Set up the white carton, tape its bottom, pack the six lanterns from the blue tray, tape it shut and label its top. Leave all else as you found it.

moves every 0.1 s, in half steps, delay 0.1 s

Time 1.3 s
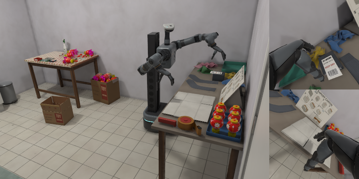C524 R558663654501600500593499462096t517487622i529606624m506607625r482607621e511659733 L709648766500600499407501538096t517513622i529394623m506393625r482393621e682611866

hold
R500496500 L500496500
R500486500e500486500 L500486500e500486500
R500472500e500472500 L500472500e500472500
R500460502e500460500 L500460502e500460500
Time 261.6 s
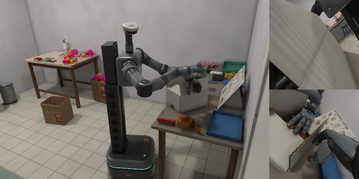C524 R600662597502600500581498559049t517513623i526577625m506580624r484581621e510620527 L601678633463584461560554560049t531417592i534355593m506347601r478354595e561654708

R502508486498496502500i500505500 L500518498502502502500
R501502478 L497514496504502499500
R495494466500498498500 L493510495504502499500t497508507i500503504m500501501
R471496453502492498500i500500499 L493512495506504497500t496507506i499505506m500502502
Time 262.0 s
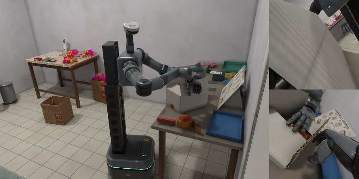C524 R600662593503600500580498560051t517513623i527582625m506580624r484581621e506618526 L600678633466586463561550562052t529420595i534355594m506346600r478354595e561655710

R440504446502484500500i500498499 L496514499505504495500t497504503i499507507
R421510440500480502500i500498500 L498518502505502495500i499506507m500504504
R413510437500476502500 L496520503507502495500i499508509m500506506
R413510441502474502500 L496522503509502493500t499503501i499508509m500508509
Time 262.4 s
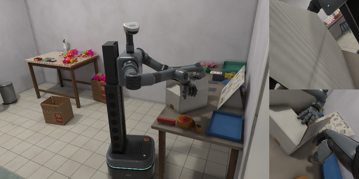C524 R584663581503600501571498571050t517513623i527580625m506580624r484581621e488600524 L600678632468588466562547563055t527422596i534355593m506345598r478354595e561655710

R420512448502474502500 L498524502509502493500
R434512463502470502500 L498526502507502493500i499505506m500504505
R449510483502466502500 Lt499503502i499507508m500504506
R461512495500462502500 Lt499504502i499508509
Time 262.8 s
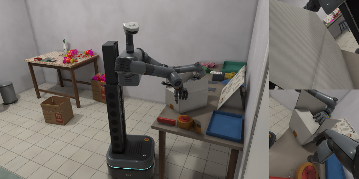C524 R569665574503600502554497584050t517513623i527580625m506580624r484581621e479583530 L600679632469589467563545563056t526422595i534354593m506344598r478354595e561655710

R462514499501460504500 Lm500507508
R464514501503462504500 Lt499504502m500505507r500497495
R466514505500466502500 Li499508509m500501502
R475514524500472500500
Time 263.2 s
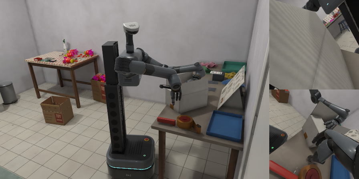C524 R561668574501600502529497596050t517513623i527580625m506580624r484581621e480584529 L599679632469589467563545563054t526421593i533356595m506345600r478353594e561655710

R486516544500480502500 Li500502502m500498497r500499498
R497516551500486502500 Lt499504503i500503504m500498496
R500514544500490500500 Li499505506m500498497r500498497
R500508526500494500500 Lt499504502i499506508m500502502r500497495
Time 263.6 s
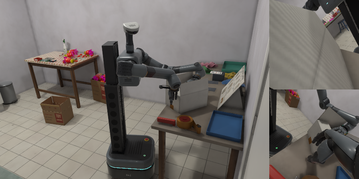C524 R559671584501600502517498599050t517513623i527580625m506580624r484581621e483591527 L599679633471590469564543564056t526421593i534354593m506343596r478353594e561655710

R501504510 Li499508509m500504505
Lr500497495
hold
Li500503503m500503504r500499499
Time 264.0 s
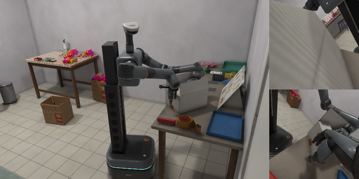C524 R559671586501600502516498599050t517513623i527580625m506580624r484581621e483592526 L599679633471590469564543564055t526421591i534355593m506344598r478352592e561655710

Lt499504503i499505506m500505506r500497496
Lt499504502i499508509m500504506
R499500496 Li499507509r500500499
Li499508509m500507508r500502503
Lt499504502i499508509m500505506
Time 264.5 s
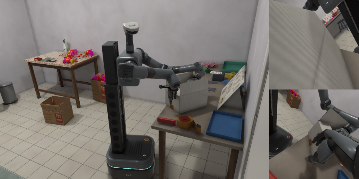C524 R558671586501600502516498599050t517513623i527580625m506580624r484581621e483591527 L599679632471590469564543564055t526421590i534355594m506344598r478351591e561655710

hold
hold
R511502505502502502500
R515502510502504502500
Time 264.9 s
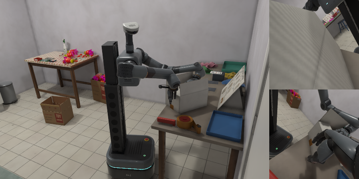C524 R558671586501600502516498599050t517513623i527580625m506580624r484581621e483592526 L599678632470590468564543563054t527422589i534356594m506345599r478352593e561655710

R517502510502504500500
R515502508
R515502504
Rr500501500
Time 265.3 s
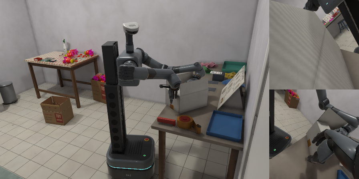C524 R560671588501600504518496598050t517513623i527580625m506580624r485578621e485595525 L599679632471590468564543564054t527422589i534356594m506345599r478352593e561655710

R501490496498498500500r500503500
R491474493496496503500r500504500
R490452497496494503500r500503500
R502440502496490503500r500501500
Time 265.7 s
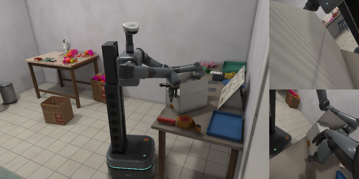C524 R559666588500600502516498599050t517513623i527580625m506580624r484580621e483590527 L599679632470590468564543563054t527422589i534356594m506345599r478352593e561655710

R521444507496490503500
R540458515498492502500r500499500e538546485
R560480522
R570498523
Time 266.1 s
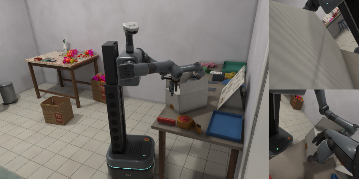C524 R564655590500600500509500600050t517513623i527580625m506580624r484581621e490598525 L599679632470590468564543564054t527422589i534356594m506345599r478352593e561655710

R557506506
R541504486
R533504475500494500500
R535504473500486500500
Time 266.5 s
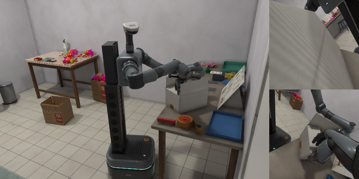C524 R574655591499600500509500600050t517513623i527580625m506580624r484580621e499607524 L599679632471590468564543564054t527422589i534356594m506345599r478352593e561655710

R539504476500482500500
R541502478500482500500
R545502478500482498500
R545504478500482498500r501494500
